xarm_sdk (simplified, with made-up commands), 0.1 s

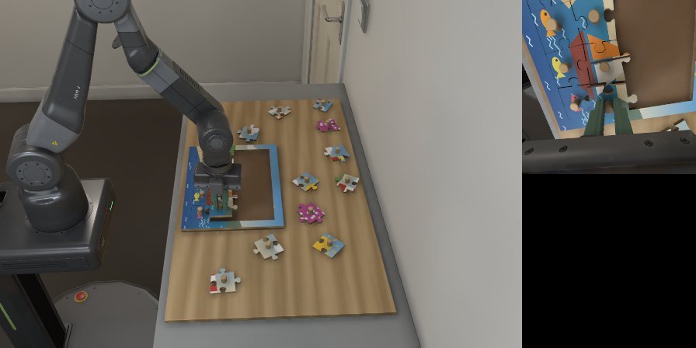R 466 -12 57, 0 0 -100, 99 -11 0, 12. Base. Camera 521 -913 975, 4 74 -67, 100 -6 -1
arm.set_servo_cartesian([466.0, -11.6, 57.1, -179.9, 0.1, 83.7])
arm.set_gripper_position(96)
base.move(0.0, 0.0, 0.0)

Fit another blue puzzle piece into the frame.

arm.set_servo_cartesian([467.4, -11.8, 47.7, -179.9, 0.1, 83.5])
arm.set_gripper_position(0)
